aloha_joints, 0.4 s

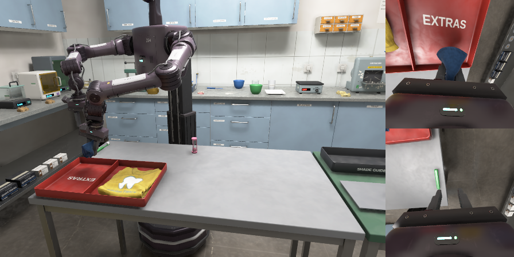R joints 82 34 -97 96 -79 -8 121, 469 -133 152, 0 0 -100, 51 -86 0, 40. L joints 62 29 -79 77 -65 -18 158, 546 86 86, 13 -22 -97, 49 -83 26, 16. Torso joints 831. Base. Camera 975 1063 509, -71 -63 -32, -66 75 -2
[1.077, 0.515, -1.371, 1.336, -1.143, -0.319, 2.755, 0.15, 1.429, 0.596, -1.689, 1.672, -1.383, -0.139, 2.103, 0.36, 0.831, 0.000, 0.000, 0.000]

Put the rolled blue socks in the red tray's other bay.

[1.114, 0.384, -1.378, 1.094, -1.121, -0.271, 2.653, 0.12, 1.429, 0.597, -1.689, 1.672, -1.383, -0.139, 2.103, 0.36, 0.831, 0.000, 0.000, 0.000]
